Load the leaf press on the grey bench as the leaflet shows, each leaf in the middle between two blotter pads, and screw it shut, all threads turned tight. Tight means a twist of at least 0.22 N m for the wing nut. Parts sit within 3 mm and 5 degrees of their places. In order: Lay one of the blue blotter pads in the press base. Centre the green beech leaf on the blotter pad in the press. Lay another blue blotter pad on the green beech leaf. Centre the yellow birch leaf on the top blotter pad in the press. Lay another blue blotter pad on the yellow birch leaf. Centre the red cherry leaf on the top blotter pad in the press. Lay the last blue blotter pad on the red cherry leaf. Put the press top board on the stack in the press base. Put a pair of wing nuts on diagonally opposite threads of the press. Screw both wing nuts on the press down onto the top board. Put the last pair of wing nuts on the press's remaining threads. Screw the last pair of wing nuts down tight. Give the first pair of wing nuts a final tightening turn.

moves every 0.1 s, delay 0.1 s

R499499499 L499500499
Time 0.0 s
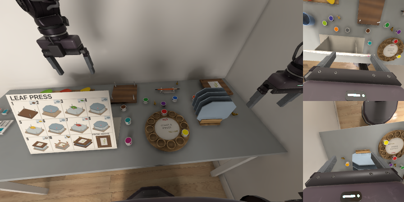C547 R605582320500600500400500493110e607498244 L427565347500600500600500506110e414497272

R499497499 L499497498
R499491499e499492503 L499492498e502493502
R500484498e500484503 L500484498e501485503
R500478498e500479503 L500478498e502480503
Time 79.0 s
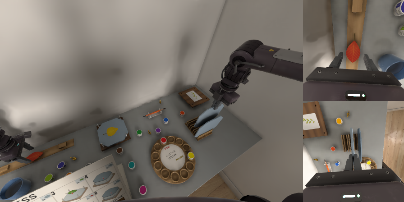C547 R582617346500600501543500410004e615532281 L334668301500600500545500411065e372560249

L501510499
L501503499
hold
R501500499
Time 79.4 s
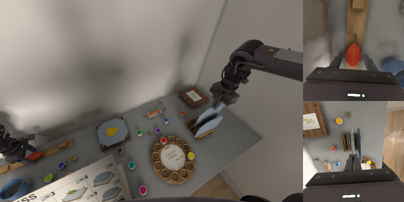C547 R582617346500600501543500410004e615532281 L333674301500600500546500411065e374563252

L501499499500500500485
hold
hold
hold
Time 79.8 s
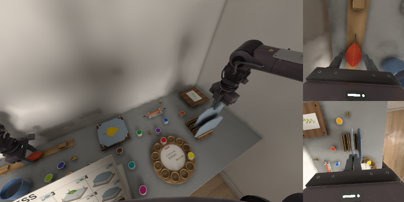C547 R582617346500600500543500410004e615532281 L333674301500600500546500411065e374563252

hold
hold
hold
hold
R493501500500496504500 L501493499
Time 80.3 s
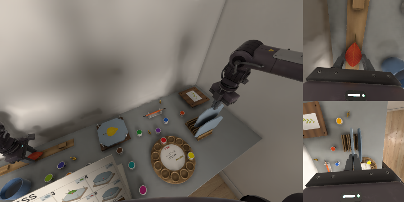C547 R582617346500600501543500410004e615532281 L333674301500600500546500411051e374563252

R483503502500491510500 L502485499
R470505505502484517500e500505502 L506477501
R458507507504478523500e500507503 L513472505
R451509507506475526500 L525473510
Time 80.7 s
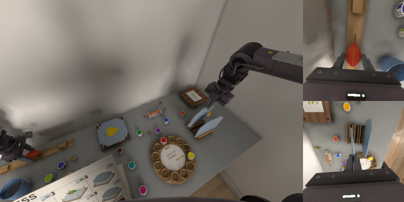C547 R572619348482598500558511419004e615534281 L335667302500600500546500411051e373560249

R447508509509474529500 L537478515
R446508509512475530500 L547483521
R447507509515476530500 L553486524500500500500
R447506509517478530500 L555488526502501501500
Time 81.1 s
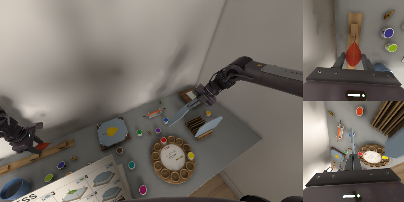C547 R548623352443582498571549449004e616541283 L352658310500600500546500411051e371557245

R448505509519481530500 L555488526505503503500
R451504508520484529500 L554488526508506504500
R456503507520487527500 L554488527512507505500e501497506
R467502504516491520500 L554488529515507504500e501497505
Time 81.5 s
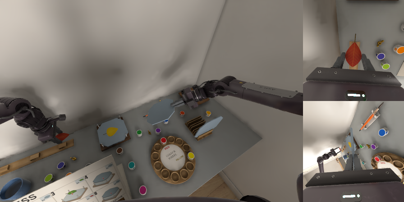C547 R526625356414551496551585487004e613553288 L375653322495599509540511409051e372556247

R479501502511495513500 L555487530518506503500e501499505
R490500501505498507500 L555487529519505500500
L556486529520504497500
R500499499 L557486529520503494500
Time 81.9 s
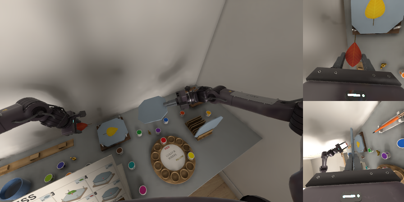C547 R518626357407536496536593501004e609562290 L399648336493593536532536412051e372555248

L557486530520501491500
L557486529519500488500
L557486529518499485500
L553486527516498484500e507507519
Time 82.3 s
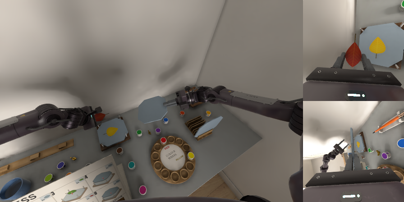C547 R518626357407536496536593501004e609562291 L425642349506579561538555426051e373558252

L547488523514498484500
L535490517510499487500
L522494510506499491500
L510496505
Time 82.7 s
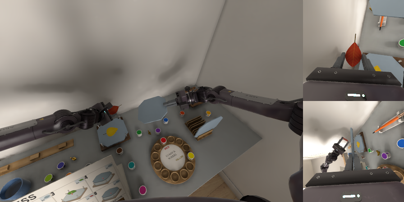C547 R517626357407536496536593501004e609562290 L442638358519565574551558436051e375562258

hold
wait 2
L500500499
hold
hold
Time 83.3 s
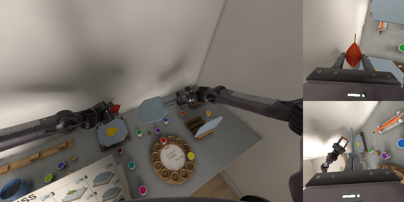C547 R518626357407536496536593501004e609562291 L444637359521562575553557438051e376563260

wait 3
R499498498 L499500499
hold
R499499499
hold
R500499499
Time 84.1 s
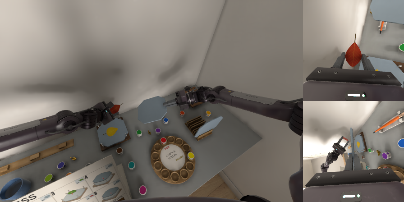C547 R517626357407536496536593501004e609562291 L444637359521562575553557438051e376563260

B500500501
B501497509
B502492523
L500499499 B503486539
B505481551
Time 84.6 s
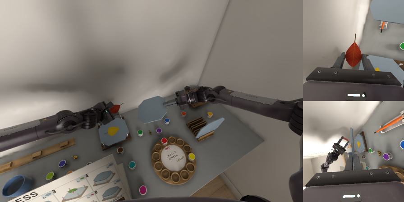C547 R517626357407536496536593501004e609562291 L444637359521562575553557438051e377563260

B506477561
B507476567
B507476568
B507477565
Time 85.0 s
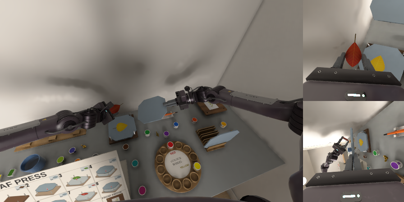C547 R517626357407536496536593501004e608562291 L444637359520563575553557438051e376563260

B506479558
B505483547
B503488534
B501494518
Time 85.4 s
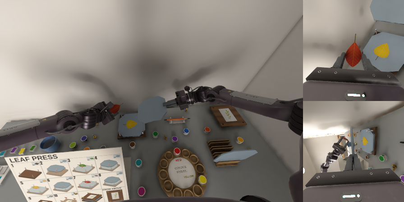C547 R517626357407536496536593501004e608562290 L444637359521563575553557438051e376563259

hold
R499499498501500500500
hold
hold
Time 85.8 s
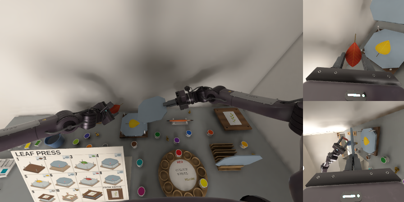C547 R517626357407536496536593502004e609562291 L444637359521562575553557438051e376563259

hold
R501499499
hold
hold
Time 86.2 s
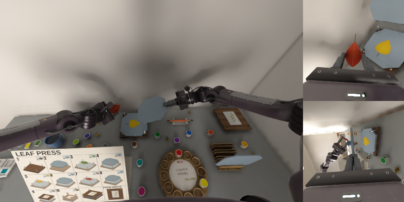C547 R517626357407536496536593502004e609562290 L444637359521563575553557438051e376563259

hold
R493504498
R483510498
R470518497
R460524497
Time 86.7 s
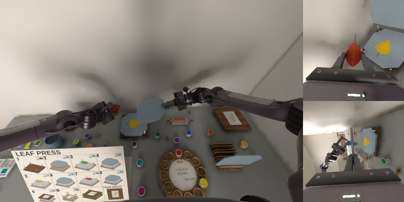C547 R514628357407536496536593502004e607564292 L444637359520562575553557438051e376563260

R455527496
R456526496
R467520497
R480512498500500500500
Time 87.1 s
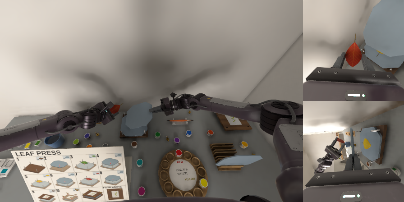C547 R498638356407536495536593502004e596573298 L444637359521563575553557438051e376563259

R491505498
hold
hold
hold
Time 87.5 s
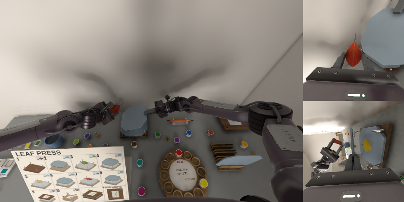C547 R489643355407536496536593502004e592575300 L444637359521562575553557438051e376563259

R501499499
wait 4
R501499499
R502499499
hold
hold
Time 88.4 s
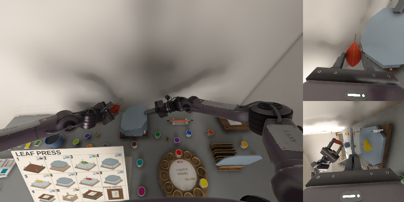C547 R490643355407536495536593502004e592575300 L444637359521562575553557438051e376563259

hold
R500504499
R500510499
R498516498
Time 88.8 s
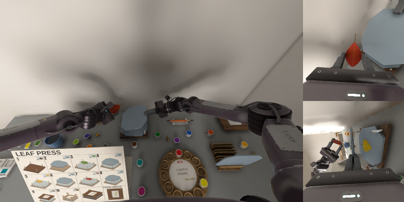C547 R490645355407536495536593502004e592576300 L444637359521562575553557438051e376563259

R497519498
R497517499
R496511499
R497506499
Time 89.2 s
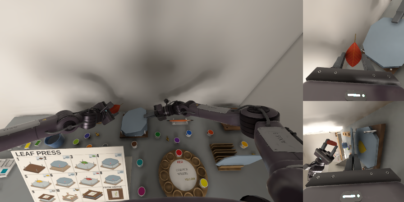C547 R488653355407536495536593502004e587580300 L444637359521563575553557438051e376563259

R498503498500500500540
R500501499
hold
hold
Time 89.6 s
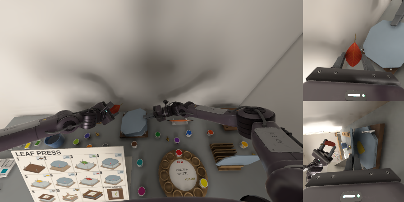C547 R487654355407536495536593502004e586582300 L444637359521562575553557438051e376563259

hold
hold
hold
hold
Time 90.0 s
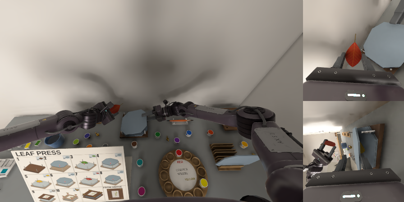C547 R487654355407536495536593502042e586582300 L444637359521562575553557438051e376563259

hold
R501502499500500498500
R502506499500500495500
R502510499501500491500
R503513499501500488500
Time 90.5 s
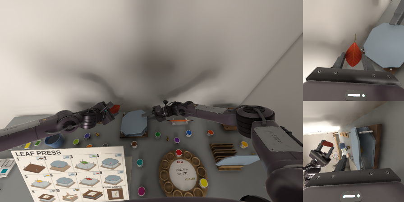C547 R488656355409541495541591502044e585581301 L444637359521562575553557438051e376563259

R505513499501500488500
R507512499501500488500
R509509499500500489500
R511506499500500492500
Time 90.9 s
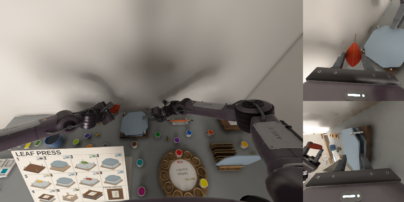C547 R490662355418557496557582503044e584577303 L444637359521562575553557438051e376563259

R510503499500500496500
R508501499500500498500
hold
hold
